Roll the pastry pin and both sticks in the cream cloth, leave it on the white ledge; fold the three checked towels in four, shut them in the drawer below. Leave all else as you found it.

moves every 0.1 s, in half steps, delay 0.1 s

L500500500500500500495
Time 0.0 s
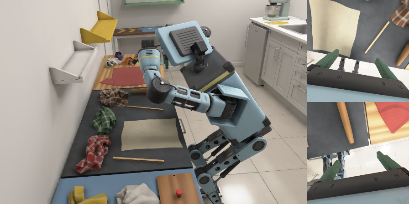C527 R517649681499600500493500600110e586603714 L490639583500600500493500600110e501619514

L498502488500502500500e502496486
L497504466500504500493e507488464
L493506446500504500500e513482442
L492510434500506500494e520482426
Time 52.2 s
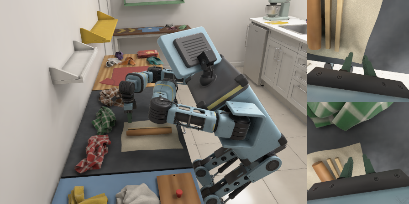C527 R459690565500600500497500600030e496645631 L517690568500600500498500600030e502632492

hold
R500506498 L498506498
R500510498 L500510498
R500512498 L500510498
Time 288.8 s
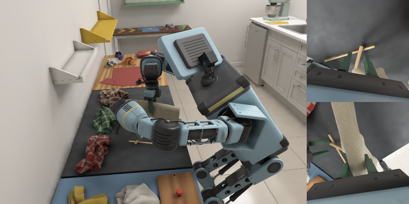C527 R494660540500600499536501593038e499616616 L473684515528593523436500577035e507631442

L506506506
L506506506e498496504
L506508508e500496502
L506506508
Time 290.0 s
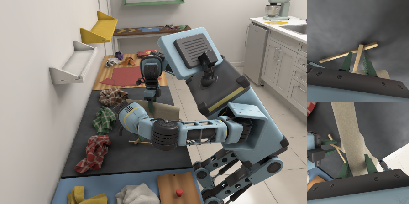C527 R494660540500600499536501593038e499616616 L476689519528593523436500577032e506632444

L504510502
L504510502
L502510502
hold
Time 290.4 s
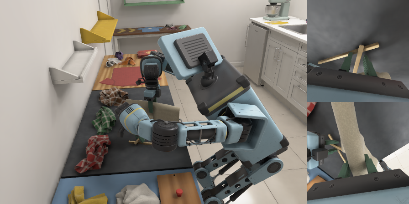C527 R494660540500600499536501593038e499616616 L477691520529593523436500577032e506633444

hold
hold
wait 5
L498498500500500500493
hold
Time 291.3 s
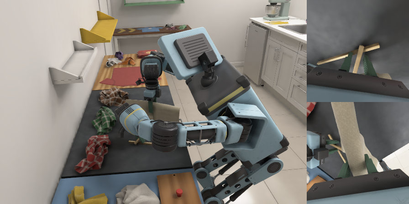C527 R494660540500600499536501593038e499616616 L476692520529593523436500577025e506633444

L500498500500500500493
hold
L500498498500500500495
hold
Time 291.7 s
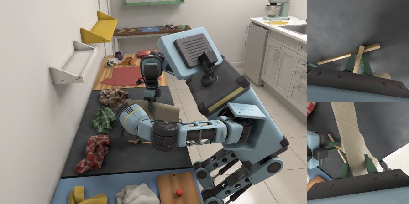C527 R494660540500600499536501593038e499616616 L476691519529593523436500577013e506633444

L500500500
L500500500500500500495
hold
hold
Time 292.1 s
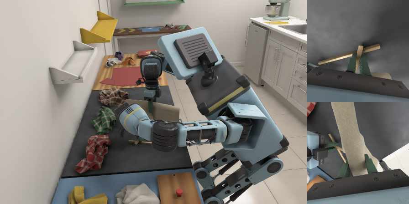C527 R494660540500600499536501593038e499616616 L476691519529593523436500577011e506633444

L500500500500500500496
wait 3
R502496500
R504492502 L498498498
R504490504 L496494496
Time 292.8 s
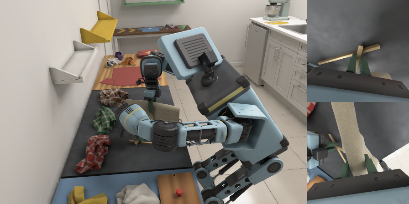C527 R494659540500600499536501593038e499616616 L476691519529593523436500577011e506633444

R504490504 L496494496
R506488504 L496496496
R506488504 L496498496
R506488504 L494498496
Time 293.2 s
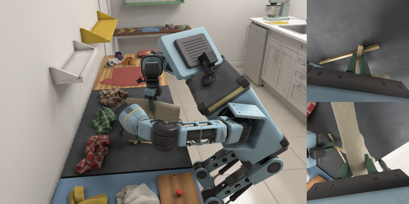C527 R495657541499600499536501593038e500615617 L475690519529593524436500577011e506633443

R506488504 L494498496
R506488506 L494500496
R506488506 L496500496
R506488504 L496502494
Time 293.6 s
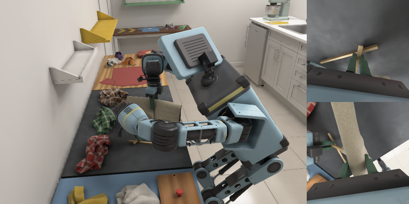C527 R496656542499600499536501593038e500614618 L474689518529592524436500577011e506633443

R506488504 L494502494
R498500500 L502502502500500500500
L504504504498500502500
hold
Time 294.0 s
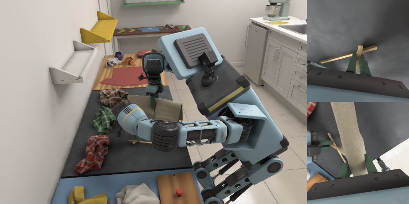C527 R497655543500600499536501593038e500614618 L474689518530592524436500577011e506633443

hold
hold
hold
L500500498500500500500
